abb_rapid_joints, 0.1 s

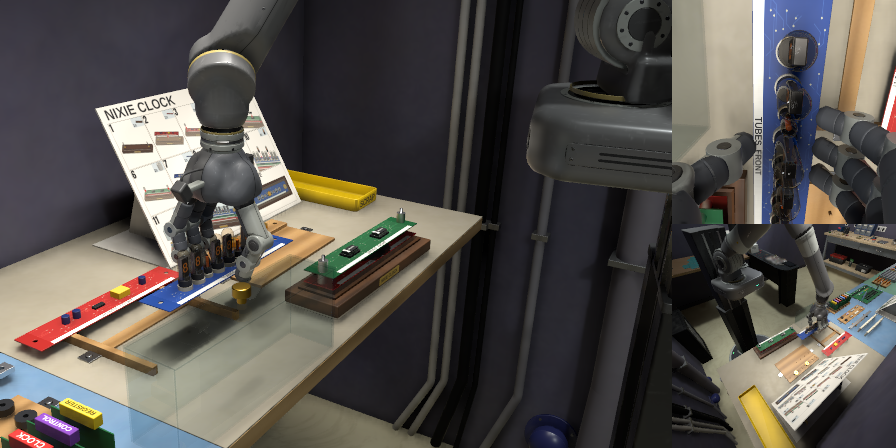R joints -15 47 9 102 -25 35 38, 574 202 98, 3 -1 -100, 97 -22 3, 50, tips 0 -38 175, 30 36 178, 0 36 178, -30 36 178. Torso joints 890. Base. Camera 135 1078 541, 27 -89 -36, -95 -30 3
MoveAbsJ [-14.9,47.4,9.1,102.1,-24.7,35.3,38.2], vmax, fine, tool0;
g_MoveTo 50.4;
Set_thumb [0.0,-37.5,175.5];
Set_index [30.3,36.2,178.0];
Set_middle [0.0,36.1,178.1];
Set_ring [-30.3,36.1,178.2];
Set_torso [890.3];
Set_base [0.0,0.0,0.0];

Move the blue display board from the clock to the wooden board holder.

MoveAbsJ [-17.9,52.6,9.0,93.5,-25.2,38.7,37.9], vmax, fine, tool0;
g_MoveTo 35.5;
Set_thumb [0.0,-18.4,170.1];
Set_index [30.3,25.4,176.0];
Set_middle [0.0,25.4,176.1];
Set_ring [-30.3,25.3,176.2];
Set_base [-0.1,0.0,0.0];
